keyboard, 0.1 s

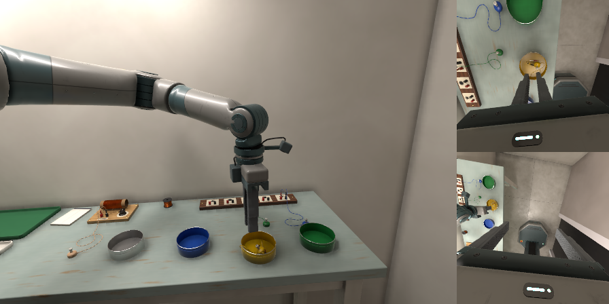R 91 -100 130, 0 100 0, 4 0 -100, 128. L 40 319 468, 0 100 0, 18 0 -98, 19. Camera 405, -2 27 96, 100 6 0

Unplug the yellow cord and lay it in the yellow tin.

L> d2 f8 s3 e1
